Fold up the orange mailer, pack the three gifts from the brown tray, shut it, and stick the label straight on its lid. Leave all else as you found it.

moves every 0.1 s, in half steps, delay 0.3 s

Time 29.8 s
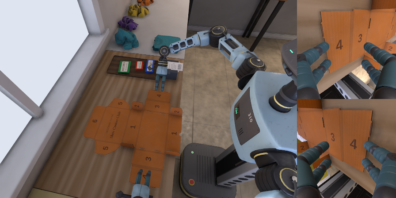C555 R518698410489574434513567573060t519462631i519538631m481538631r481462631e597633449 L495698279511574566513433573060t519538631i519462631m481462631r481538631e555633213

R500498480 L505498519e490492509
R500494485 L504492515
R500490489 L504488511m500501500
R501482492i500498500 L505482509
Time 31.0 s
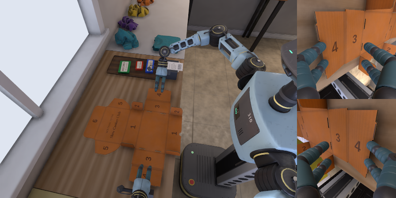C555 R517692406488575435513566574065t519462631i519543631m481543631r481462631e597631449 L495692283511575565513434574065t519538631i519457631m481456631r481538631e555631213

R491476435i500499501m500485501 L513476566i500511500m500512500
R497482466495500502500i500503501m500486501 L508486536
R502480505e512492503 L501490494m500502501
R508468532i500504500m500502501 L496490459i500496501m500497501e516498487
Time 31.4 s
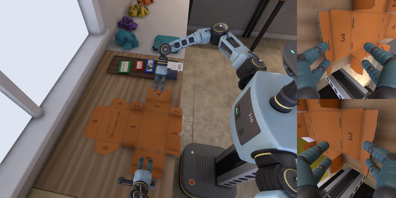C555 R516684399489576436513565575056t519462631i519535631m481543630r481462631e596628449 L497684290510576564513435575058t519538631i519463631m481463631r481538631e554628214

R511460531500500500500m500507501 L497490442i500493500m500493500
R504474486514500497500m500508500 L497500440i500493500m500493500
R492498438530500496500 L493512445503500499500
R483520397543500492500 L492530453m500497500
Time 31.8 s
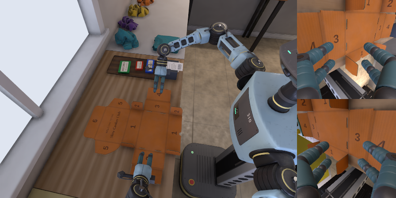C555 R515680397488575435513567574059t519462631i519537631m481531631r481462631e597626449 L497682291511575566513433574054t519538631i519468631m481469631r481538631e555628214

R480532378549500493500 L491542459505500498500
R485542378551500492500 L495550465507500499500
R490552382553500494500 L499552471507500499500
R493564390553500494500e387456393 L502540481
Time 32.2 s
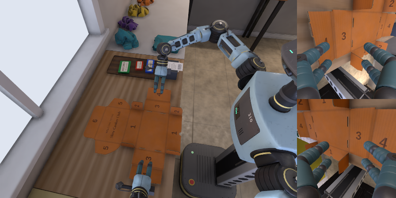C555 R515679391490582444514557581060t519462631i519538631m481538631r481462631e592623446 L496683284511574567513433573059t519538631i519463631m481463631r481538631e557629213

R494574397553500492500
R496582403553500492500
R499584410551500493500
R502562434538500497500
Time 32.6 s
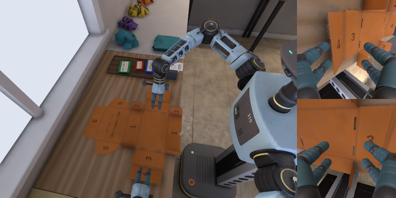C555 R512687373495595469516531594060t519462631i519538631m481538631r481462631e575616434 L495691279512571569512430570059t519538631i519462631m481462631r481538631e557632212

R503536462
hold
hold
hold
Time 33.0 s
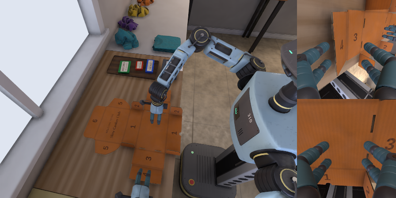C555 R511700359500600496517504599060t519462631i519538631m481538631r481462631e559614413 L495692279512571569512430570059t519538631i519462631m481462631r481538631e557632212

hold
hold
R501510503 L503520512512500498500
R501520507 L508536527521500496500
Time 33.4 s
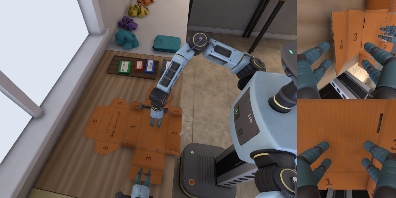C555 R511702358500600500517500599060t519462631i519538631m481538631r481462631e558614410 L495692279512571569512430570059t519538631i519462631m481462631r481538631e557632212

R501524507 L513538560530500496500
R500522504499500497500 L518522584530500496500
R501514503 L516490583523500497500
L515462565
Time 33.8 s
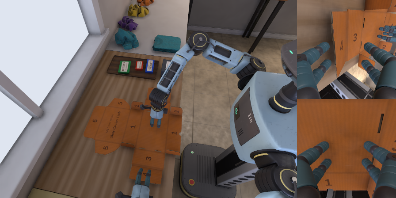C555 R511703358500600500517500599060t519462631i519538631m481538631r481462631e557615410 L495694280513568572511427567059t519538631i519462631m481462631r481538631e556633213

L512432553
L509412554e498470499
L513402571e492466508
L515402591e482464516
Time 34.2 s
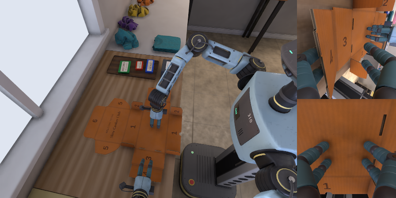C555 R511706358501600500517500599060t519462631i519538631m481538631r481462631e557617410 L497695292514557581510418557060t519538631i519462631m481462631r481538631e553636215

L520418611m500502500e471468527
L523438623i500502500
L525464630
L523482623499500502500m500502500
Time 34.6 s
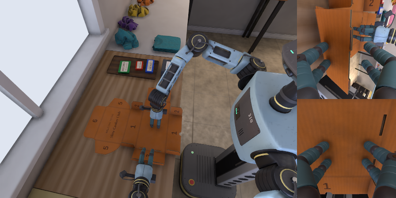C555 R511706358500600500517500599060t519462631i519538631m481538631r481462631e557616410 L499681301514557581510418556061t519538631i519461631m481461631r481538631e553631215

L518470586486500503500m500501500
L509444541472500505500i500502500
L503418508457500508500i500502500
R504498506497500501500r500500499 L502410494452500510500e498404536
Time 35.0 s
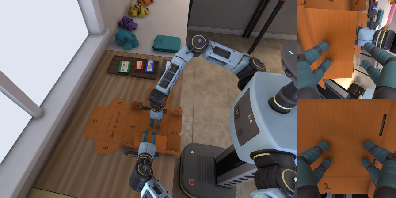C555 R511706358501600500517500599060t519462631i519538631m481538631r481462631e557617410 L502674321514557581510418557061t519538631i519461631m481462631r481538631e546628222

R503472534483500504500 L502428501450500509500
R503442564469500506500 L502458510450498509500
R503420595455500509500r500500501 L506508516451498507500i500500501
R509416611449500508500r500500501 L509552519455498509500i500499500
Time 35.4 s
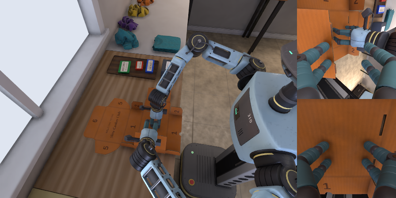C555 R511705358500600499517501599060t519462631i519538631m481538631r481462631e558617411 L503663325512574567513432572059t519538631i519463631m481462631r481538631e544614229

R513426621447500508500e616524630 L512584518457500508500
R516438629447500508500e622538616 L511600516460500507500
R521450633449500508500e618542594 L510604513460500507500
R524460637449500508500 L512604514460500507500
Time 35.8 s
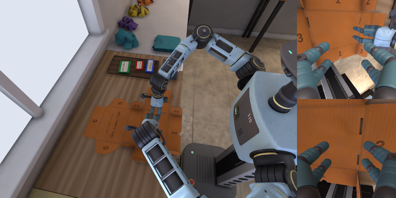C555 R511696369497598480516520597060t519462631i519538631m481538631r481462631e568616427 L503663326508587548515451586059t519538631i519463631m481462631r481538631e542607236

R524468637449500508500 L512602514462500508500
R525482630451500507500 L513602516462500508500
R522520612458500506500 L511604516462500508500e477512605
R516558585467500505500 L510602513462500508500e481520605
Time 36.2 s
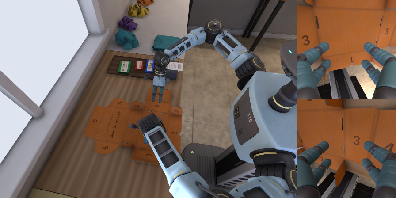C555 R514687389492588453515547587060t519462631i519538631m481538631r481462631e587622444 L505679328505596528516471595060t519538631i519462631m481462631r481538631e537605248

R510578543472500505500 L508588508473500506500e482532577
R503576503472500505500 L506570502e484540541
R495552452472500505500 L503548499495500502500e487538514
R490526417472500505500 L503532497
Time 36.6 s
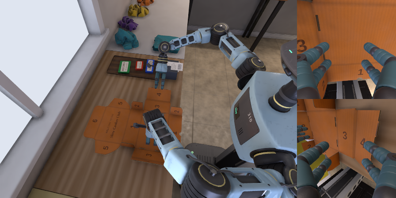C555 R517687407489574433513568572060t519462631i519538631m481538631r481462631e598629449 L506695331502600507517493598060t519538631i519462631m481462631r481538631e534607263

R490492417479502504500
R493464434
R494432447
R491412444
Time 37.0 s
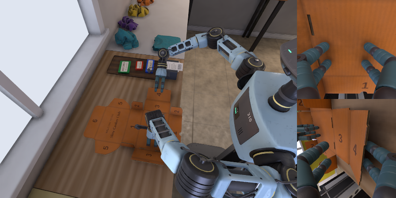C555 R516697404487562422511579561060t519462631i519538631m481538631r481462631e595635448 L506705331500600500517500599060t519538631i519462631m481462631r481538631e532612268

R490402428e489466495
R485402409e480464491
R483418388m500498500e465468485 Lr500501500
R482440375i500498500e453474478 Lt500501500
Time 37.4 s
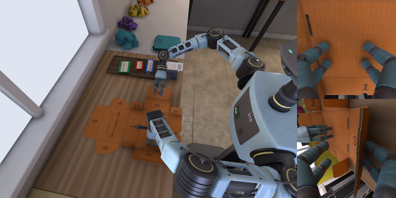C555 R515689395486557419510582557061t519462631i519539631m481539631r481462631e595634449 L506705331500600500517500599060t519538631i519461631m481462631r481537631e531613269

R480466369e441482470
R482488375m500497500e440488468
R487500408e453494473 Li500501501
R495502446 Lr500501501
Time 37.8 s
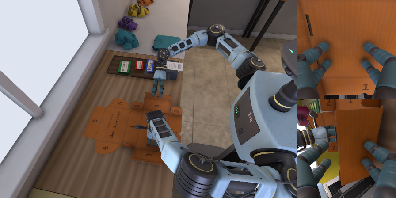C555 R512676379486558420510582557061t519462631i519539631m481539631r481462631e591629447 L506705331500600500517500599060t519538631i519461631m481462631r481538631e531613269

Rm500501500 Lm500500501
Rm500501500 Lr500501500
Ri500499500 Li500501500
R501500498 Lm500500499r500501500
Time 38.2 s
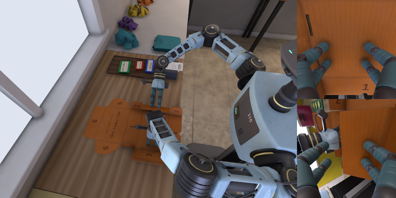C555 R509675363486558420511582557060t519462631i519538631m481537631r481462631e583627443 L506705331500600500517500599060t519538631i519462631m481462631r481538631e532613269

hold
Rm500501500
R500500496 Lr500499500
hold
Lm500500501
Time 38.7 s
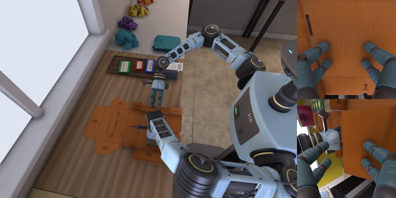C555 R509675363486557419510582557059t519462631i519537631m481537631r481462631e583627443 L506705331500600500517500599061t519538631i519462631m481462631r481539631e532613269

Ri500501500m500502500 Li500502500
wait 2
R502472505516500498500t500512500i500488500m500488500r500512500 L502472496t500488500i500512500m500512500r500488500
R502442510530498496500 L504444495502500501500
R503416512544498495500t500511500i500488500m500488500r500512500 L515420491502500505500t500488500i500512500m500512500r500488500
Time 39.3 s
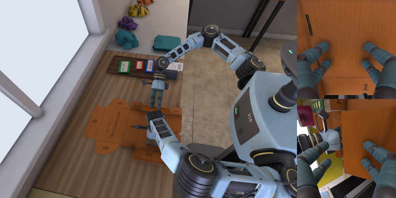C555 R509675363486557419511582556059t519462631i519537631m481538631r481462631e583627442 L506705331500600500517500599061t519538631i519462631m481462631r481538631e532613269

R505408509549500493500t500508498i500487497m500487497r500513497 L530414487502500510500t500496499i500508498m500507498r500493498
R503426497551500492500t500520493i500471489m500471489r500529488 L549420482503500514500t500485496i500523493m500522493r500477493
R494454493553500492500t500526489i500463482m500464482r500537481e464418441 L562428477503500519500t500495499i500507498m500508498r500493498
R460488507559500490500t500495502i500508503m500507503r500492503 L569436471504500521500t500489497i500516495m500517495r500484495
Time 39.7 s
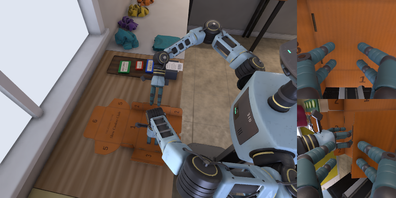C555 R509667364488569429512572568036t519474631i519526631m481526631r481474631e583620441 L507698331499600501517499599036t519526631i519473631m481474631r481527631e533610267

R423514532566500489500i500520508 L571440465505500524500t500507502i500490503m500490503r500509503
R393528552573502488500 L571450456505500524500e551436452
R383536559575500488500r500491502 L568462449506500522500e552446446
R394550555566500489500 L564476436505500519500e551458437
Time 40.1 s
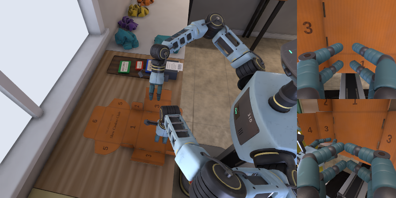C555 R507661366492587452515549586007t519486628i519509626m481510627r481489627e578608434 L516686327488599503517499599011t519516628i519488627m481489627r481512627e538599260

R414568548553500488500m500502500 L561490428506502516500
R444596535530500485500 L553512433505502513500e529500432
R469616526513500484500 L541532446504502511500e505526443
R488614517 L528554466e475552463
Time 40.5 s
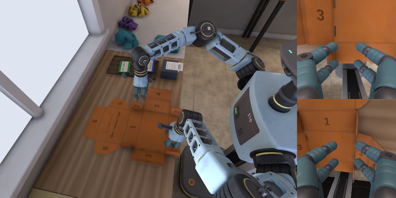C555 R488668376501599490517510598031t519476631i519523631m481523631r481476631e560607409 L527680318475597507517498598032t519524631i519476631m481476631r481523631e548589248

R498598510 L513566484501500503500e458568482
R502572505 L507564494e455566494
R506552502 L504552500e463554499
R504530500 L504532500
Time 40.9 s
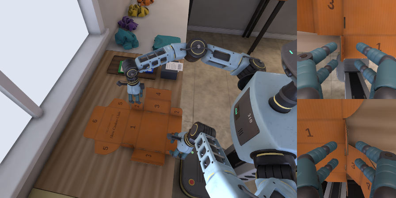C555 R484685380508600495518503598031t519476631i519523631m481524631r481476631e553619401 L532687311470595509518496598032t519524631i519476631m481476631r481523631e547594241

hold
hold
R504500502
hold
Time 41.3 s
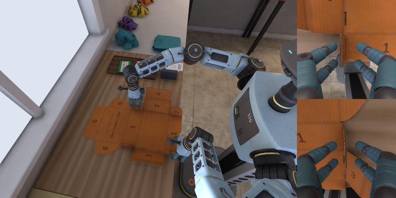C555 R484692380508600495517503598031t519476631i519523631m481524631r481476631e553622401 L532693311470595509518496598032t519524631i519476631m481476631r481523631e543601241

hold
R506498496503500499500t500505500i500495500m500495500r500505500 L501502494496500500500t500496500i500504500m500504500r500496500e496506498
R508498492505500498500 L498502488493500501500e496510498
R508498491t500505500i500495500m500495500r500505500 L499502487t500496500i500504500m500504500r500496500e497510497
Rt500505500i500495500m500495500r500505500 L499500491495500502500t500496500i500504500m500504500r500496500e496508498
R504498495t500505500i500495500m500495500r500505500 L502500496t500496500i500504500m500504500r500496500e494510498
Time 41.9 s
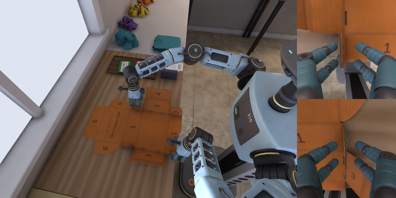C555 R484692380508600496518503598027t519479631i519522631m481522631r481478631e553622401 L532694310470595508518497598029t519522631i519478631m481477631r481522631e542601241

Rt500505500i500495500m500495500r500505500 Lt500496500i500504500m500504500r500496500e494514498
R502500496t500505500i500495500m500495500r500505500 Lt500496500i500504500m500504500r500496500
Rt500505500i500495500m500495500r500505500 Lt500496500i500504500m500504500r500496500
R502498494t500505500i500495500m500495500r500505500 Lt500496500i500504500m500504500r500496500
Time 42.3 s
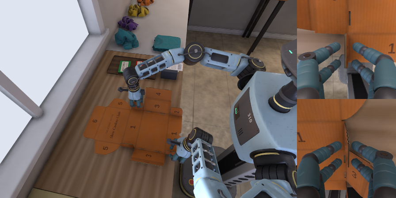C555 R485692379509600498517501598013t519486631i519515631m481515631r481484631e553621400 L531694309469595506518500598018t519517631i519483631m481483631r481516631e542603240

R502498494t500505500i500495500m500495500r500505500 Lt500496500i500504500m500504500r500496500
Rt500505500i500495500m500495500r500505500 Lt500496500i500504500m500504500r500496500
R502498496t500502500i500494500m500495500r500505500 Lt500496500i500504500m500504500r500496500
Ri500497499m500498499r500501499 Lt500496500i500504500m500504500r500496500
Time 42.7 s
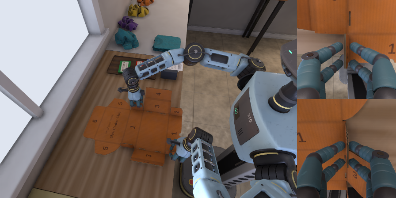C555 R484692378509600498518501598003t519491631i519510631m481511631r481489631e552622399 L531694309469595506518500598010t519512631i519487631m481487631r481513631e542604240

R503500497t500513493i500480489m500481490r500518490 L501500503t500496500i500504500m500504500r500496500
R507500499502500505500t500524485i500466475m500466476r500533476 L499498502499500493500t500496500i500499500m500504500r500501500
R512498498503500512500t500530477i500458462m500459464r500541464 L495496502497500488500t500499500i500501500m500501500r500499500
R520494498505500524500t500529479m500460465r500540466e523462558 L486494503495498476500t500489494i500519490m500518490r500481490
